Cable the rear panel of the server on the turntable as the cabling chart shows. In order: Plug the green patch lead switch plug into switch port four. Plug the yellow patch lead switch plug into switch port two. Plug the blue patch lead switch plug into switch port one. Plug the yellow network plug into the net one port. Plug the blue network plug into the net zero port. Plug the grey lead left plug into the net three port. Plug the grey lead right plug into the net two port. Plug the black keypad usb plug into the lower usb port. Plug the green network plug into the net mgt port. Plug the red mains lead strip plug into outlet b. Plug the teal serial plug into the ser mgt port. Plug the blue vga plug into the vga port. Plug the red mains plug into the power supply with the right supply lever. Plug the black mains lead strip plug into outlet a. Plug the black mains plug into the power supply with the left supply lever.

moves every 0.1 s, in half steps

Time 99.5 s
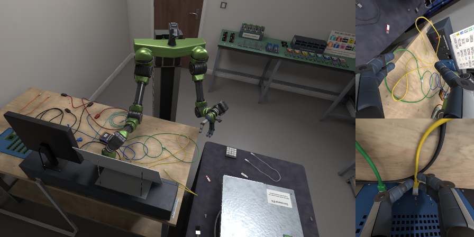C545 R416804432503595469600497503005t500490643i512512647m488513647e443780530 L570762483467563430430434474084t500551645i512450647m488450647e579802581

R504498500502518504500t500513494i500486494m500485493
R504498498505520505500t500515493i500484493m500483492
R504498498507518509500t500516492i500483493m500482492
R502496498509514509500
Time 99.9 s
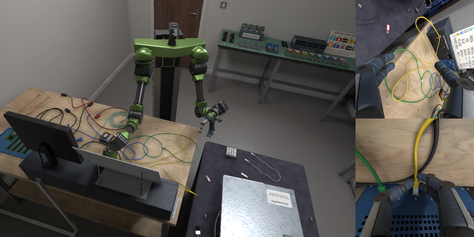C545 R417804432497596471600500492005t500490643i512512647m488513647e445778528 L570762483467563430430434474084t500551645i512450647m488450647e579802581

R502496498511510507500
R500496498510506501500
R498494498509504493500
R496492499507502489500
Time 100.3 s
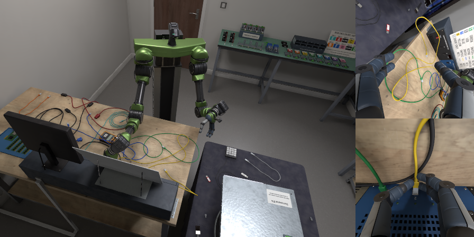C545 R417804432495597476599502488005t500490643i512512647m488513647e445774525 L570762483467563430430434474084t500551645i512450647m488450647e579802581

R496494499507500489500
R498492496507498493500
R498494496510498499500
R500492496510498503500
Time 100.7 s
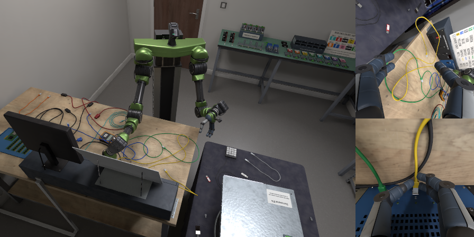C545 R417803431499598480599498488005t500490643i512512647m488513647e444771523 L570762483467563430430434474084t500551645i512450647m488450647e579802581

R501492496509498505500
R501492494506496501500
R499492494506494497500
hold
